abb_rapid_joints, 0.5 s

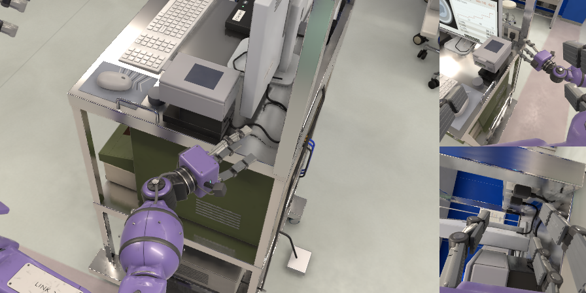R joints 71 85 -57 121 -14 -48 14, 713 -240 149, 99 12 0, 0 0 -100, 66. L joints 121 84 -16 130 -76 90 74, 377 84 450, 73 -50 -46, -41 -87 28, 128. Torso joints 471. Camera 179 -829 1079, 40 50 -77, 83 -56 6
T_ROB_R: MoveAbsJ [71.2,85.3,-56.9,121.0,-14.3,-48.1,13.6], vmax, fine, tool0;
T_ROB_R: g_MoveTo 66.3;
T_ROB_L: MoveAbsJ [120.6,83.9,-16.3,130.3,-75.7,90.1,74.1], vmax, fine, tool0;
T_ROB_L: g_MoveTo 128.0;
Set_torso [470.9];

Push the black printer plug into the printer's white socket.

T_ROB_R: MoveAbsJ [70.6,87.1,-57.0,125.2,-13.5,-53.8,13.5], vmax, fine, tool0;
T_ROB_R: g_MoveTo 80.0;
T_ROB_L: MoveAbsJ [120.7,83.9,-16.3,130.4,-75.7,90.2,74.2], vmax, fine, tool0;
